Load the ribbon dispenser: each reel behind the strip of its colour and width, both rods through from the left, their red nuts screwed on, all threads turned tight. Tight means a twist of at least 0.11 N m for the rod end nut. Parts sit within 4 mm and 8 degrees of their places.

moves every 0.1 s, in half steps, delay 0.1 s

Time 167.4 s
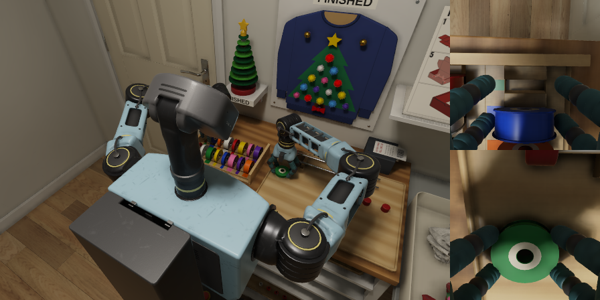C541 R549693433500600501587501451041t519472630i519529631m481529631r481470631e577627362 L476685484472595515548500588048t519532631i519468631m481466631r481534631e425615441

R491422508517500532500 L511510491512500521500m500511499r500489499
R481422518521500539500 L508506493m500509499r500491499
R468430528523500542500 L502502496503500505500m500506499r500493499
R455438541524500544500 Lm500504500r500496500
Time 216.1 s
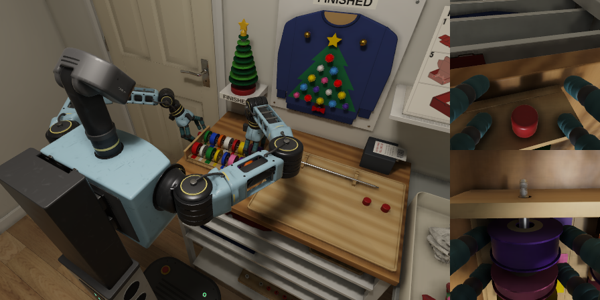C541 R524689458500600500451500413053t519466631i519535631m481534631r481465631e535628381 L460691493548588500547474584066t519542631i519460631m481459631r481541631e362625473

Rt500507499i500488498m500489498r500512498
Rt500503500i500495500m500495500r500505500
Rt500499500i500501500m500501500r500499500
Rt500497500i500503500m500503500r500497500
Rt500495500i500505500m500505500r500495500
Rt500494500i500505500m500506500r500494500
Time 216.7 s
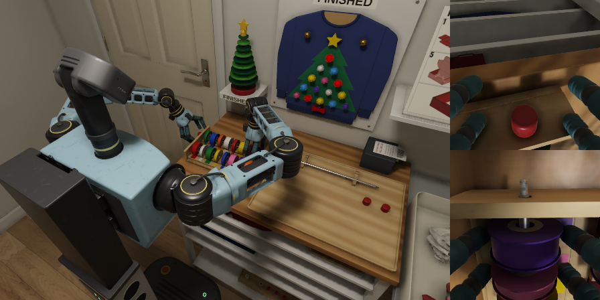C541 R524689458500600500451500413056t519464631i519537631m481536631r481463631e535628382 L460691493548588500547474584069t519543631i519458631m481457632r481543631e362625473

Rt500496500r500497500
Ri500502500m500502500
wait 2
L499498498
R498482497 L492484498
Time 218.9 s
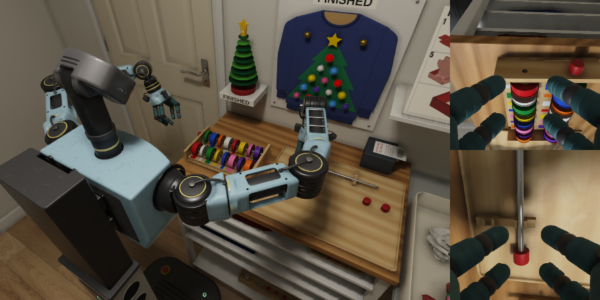C541 R575677438507599513450515414021t519482630i519519630m481518631r481481630e544623359 L438660479537591480549500587029t519524630i519478630m481477630r481522630e345615466

R567542472504502495500t500506498i500491497m500491497r500509497 Lr500503501
R541532483t500501500i500499500m500499500r500501500 Li500498501
Rt500501500i500499500m500499500r500501500
Rt500498502i500503502m500504502r500498502
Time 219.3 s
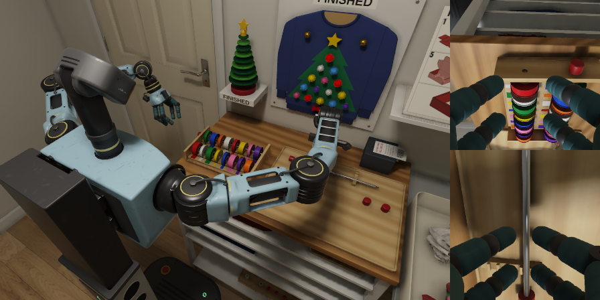C541 R584683435508599515450517415013t519485630i519514629m481513630r481485629e544625358 L438660479537591480549500587034t519525631i519475631m481475631r481524631e345615466

Rt500501500i500499500m500498500r500501500
Rt500499501i500502501m500502501r500499501
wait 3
R496498500m500501500 L497500499
hold
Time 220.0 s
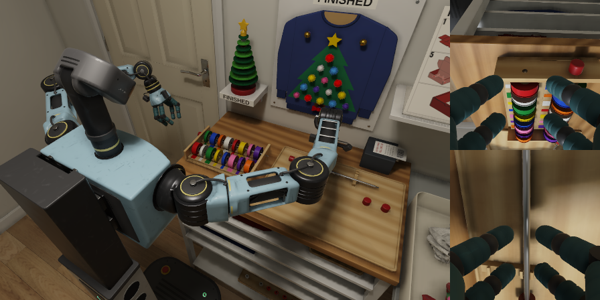C541 R584683435509599515450517415017t519483631i519516631m481516631r481483631e544626358 L438660479537591480549500587034t519525631i519475631m481475631r481525631e345615466

hold
hold
R498512501
R499524503
R499534503
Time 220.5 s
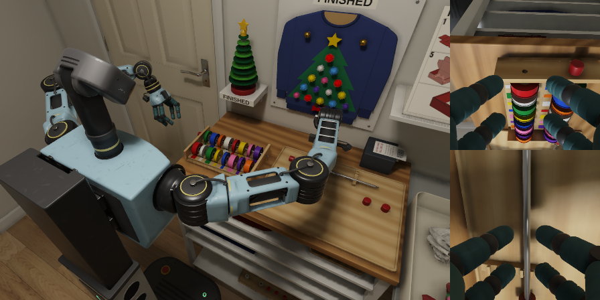C541 R584684435509599515450517415017t519483631i519516631m481516631r481483631e544626358 L438660479537591480549500587034t519525631i519475631m481475631r481525631e345615466

R499538503
R499534503
R499530503
R501526502
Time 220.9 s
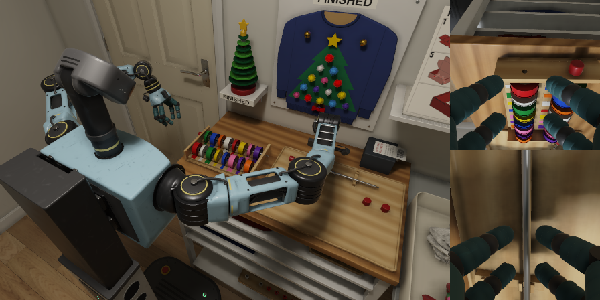C541 R584690436509599515450517415017t519483631i519516631m481516631r481483631e544628360 L438660479537591480549500587034t519525631i519475631m481475631r481525631e345615466

R501524502t500506500i500495500m500495500r500505500
R500518500
Rt500506499m500495500
R499504498t500506499i500495500m500495500r500505500
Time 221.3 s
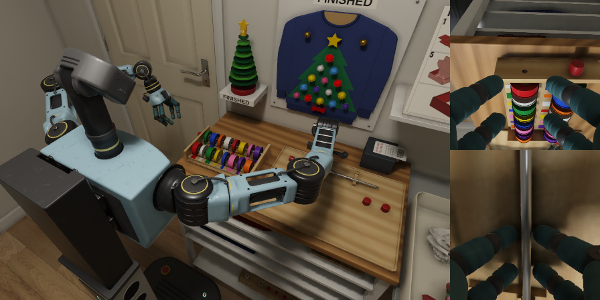C541 R585694436509599515450517415010t519487632i519514631m481513631r481486631e543630361 L438660479537591480549500587034t519525631i519475631m481475631r481525631e345615466

Rt500506500i500495500m500495500r500505500
R497502499t500499500i500495500m500495500
R497502499t500499500i500501500m500500499r500505500
R498504501t500504498i500495498m500495498r500504498
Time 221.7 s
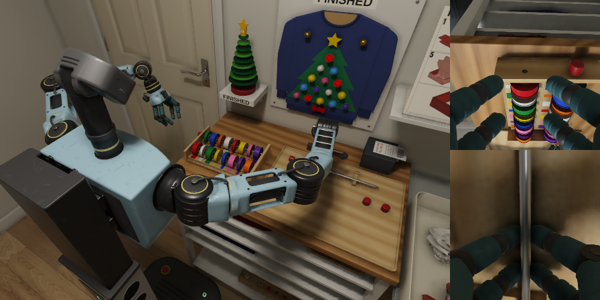C541 R585695436509599515450517415003t519491632i519510632m481510632r481490631e543630361 L438660479537591480549500587034t519525631i519475631m481475631r481525631e345615466

R500504500t500509497i500492496m500491496r500509496
Rt500511495i500487494m500487494r500512493
Rt500509496
Rm500490495
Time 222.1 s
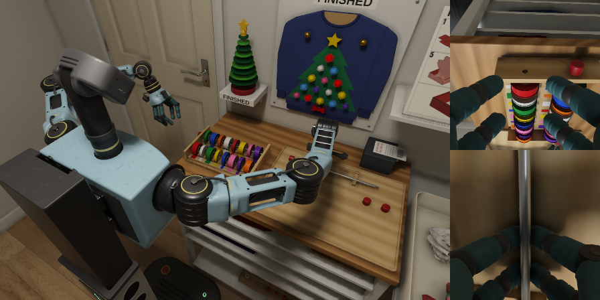C541 R585696436509599515450517415000t519495630i519507630m481506630r481495630e543630362 L438660479537591480549500587034t519525631i519475631m481475631r481525631e345615466

hold
Rr500508497
hold
R497490499m500491496
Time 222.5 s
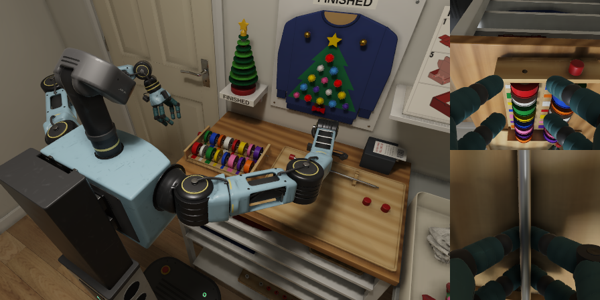C541 R585696437509599515450517415000t519496629i519505629m481505629r481495629e543631362 L438660479537591480549500587034t519525631i519475631m481475631r481525631e345615466

R497474499 L496500498
R496456498
R496440498
R486430499
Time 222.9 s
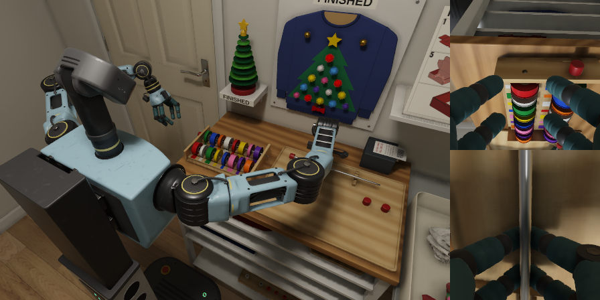C541 R585692437509599515450517415000t519496629i519505629m481504629r481495629e543628361 L438660479537591480549500587034t519525631i519475631m481475631r481525631e345615466

R463422504 L497498499
R433428509
R403446514
R382464517
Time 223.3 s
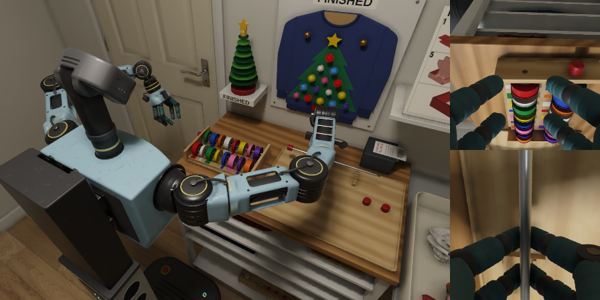C541 R580681437509598515450517415000t519496629i519505629m481504629r481496629e544625359 L438660479537591480549500587034t519525631i519475631m481475631r481525631e345615466

R370478520500498500500
R365482520e499488505
R365484520e497484511
R365484520e495490524
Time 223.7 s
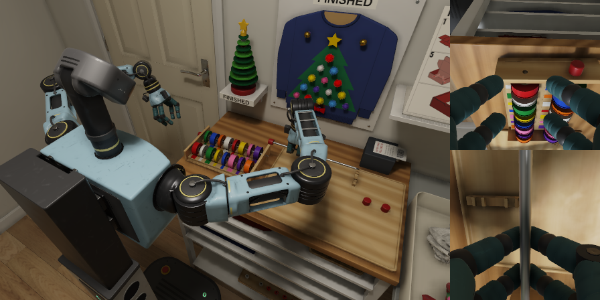C541 R557676441510598515451518415000t519496629i519505629m481504629r481495629e544622357 L438660479537591480549500587034t519525631i519475631m481475631r481525631e345615466

R365482520e493490535
R365484520499498503500
R365484520
R367484519
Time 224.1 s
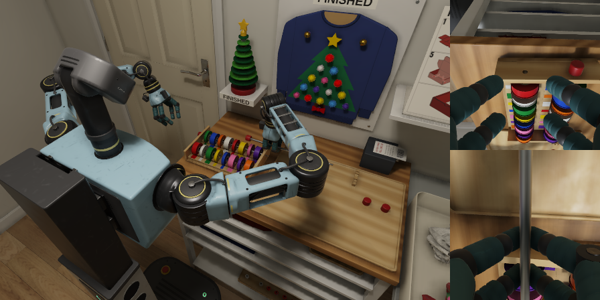C541 R537673445510598515451518415000t519496629i519505629m481504629r481495629e544621360 L438660479537591480549500587034t519525631i519475631m481475631r481525631e345615466

R367482519
R367482519
R367482519
R367482519e464486573
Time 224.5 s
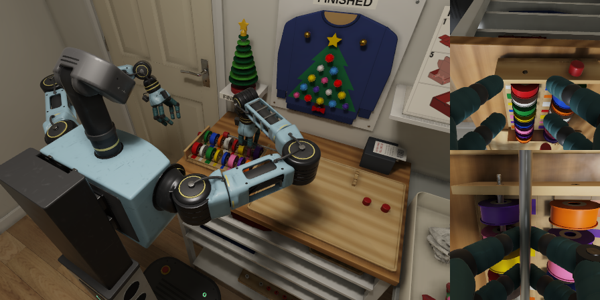C541 R512670449509598515451518414000t519496629i519505629m481504629r481495629e539619373 L438660479537591480549500587034t519525631i519475631m481475631r481525631e345615466

R367484519501498502500e456484578
R372486523e448484580
R377492529
R389496533
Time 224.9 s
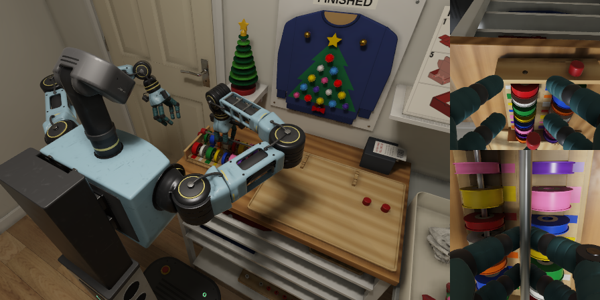C541 R493668452509598515452518414000t519496629i519505629m481504629r481495629e534617383 L438660479537591480549500587034t519525631i519475631m481475631r481525631e345615466

R401502538
R419506537
R437506531
R457504521
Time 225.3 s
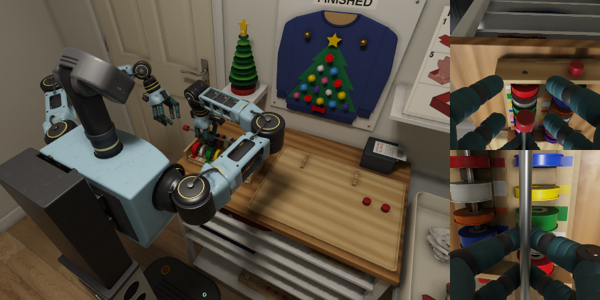C541 R475668459509598515452517414000t519496629i519505629m481504629r481495629e523616395 L438660479537591480549500587034t519525631i519475631m481475631r481525631e345615466

hold
R489500502
hold
hold
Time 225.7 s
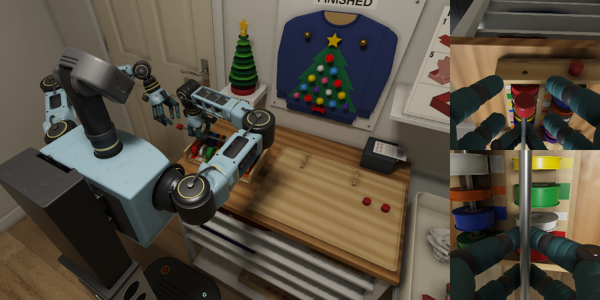C541 R470669462509598515452517414000t519496629i519505629m481504629r481495629e519617399 L438660479537591480549500587034t519525631i519475631m481475631r481525631e345615466

R501498497
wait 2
R502498496
R504498495 L502498496
R504498495
hold
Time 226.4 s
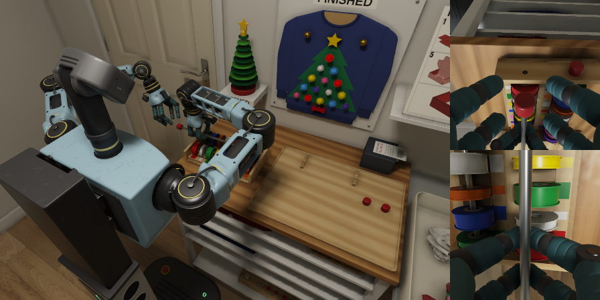C541 R470669462508598516452518414000t519496629i519505629m481504629r481495629e519617399 L438660479537591480549500587034t519525631i519475631m481475631r481525631e345615466

hold
hold
L505512492
L510522489
L513528487
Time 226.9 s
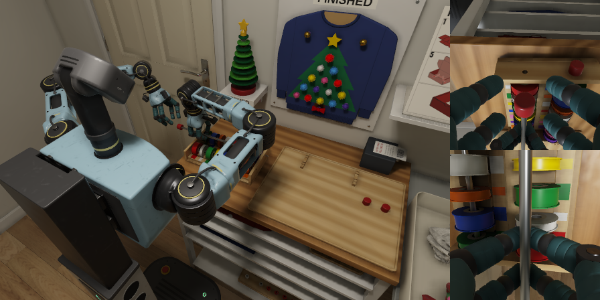C541 R470669462508598516452518414000t519496629i519505629m481504629r481495629e519617398 L438660479537591480549500587034t519525631i519475631m481475631r481525631e345615466

L513528487t500495500i500506500m500506500r500495500
L513528490t500490500i500511500m500510500
L511524491t500496500i500505500m500505500r500495500
L508516493t500495500i500505500m500505500r500495500
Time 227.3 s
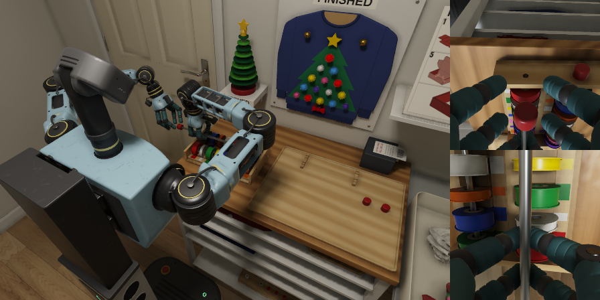C541 R470669462508598516452518414000t519496629i519505629m481504629r481495629e519617398 L440666478537591480549500587021t519518631i519481631m481481631r481521631e347617467

Lt500497500i500503500m500504500r500495500
Rr500508496 Lt500499500i500502499m500502499r500498499
Ri500491496 Lt500498499i500506498m500507498r500494498
Lt500496498i500509496m500510496r500490496
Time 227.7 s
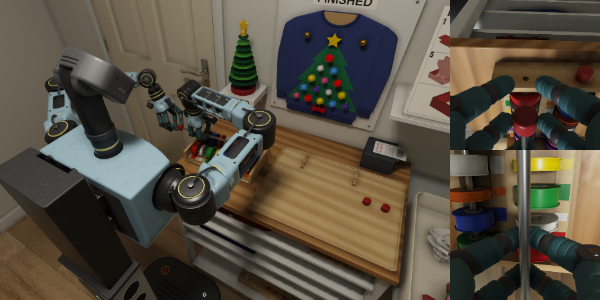C541 R470669462508598515452518414000t519495630i519506629m481504629r481496629e519617398 L441668477537591480549500587015t519516631i519484631m481482631r481519631e347617468

Li500508497
Rt500507497
hold
hold
